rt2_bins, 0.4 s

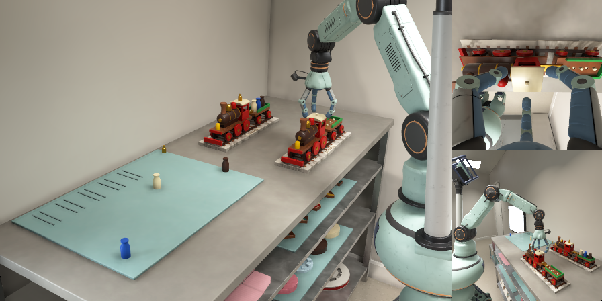R 426 -342 150, -1 0 -100, -48 -87 1, 73, tips 0 -45 146, 39 22 146, -39 22 146. Base. Camera -189 1202 683, 50 -78 -39, -84 -54 1

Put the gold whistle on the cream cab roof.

0 160 155 148 124 118 155 190 128 141 128 117 122 128 138 123 128 128 128 128
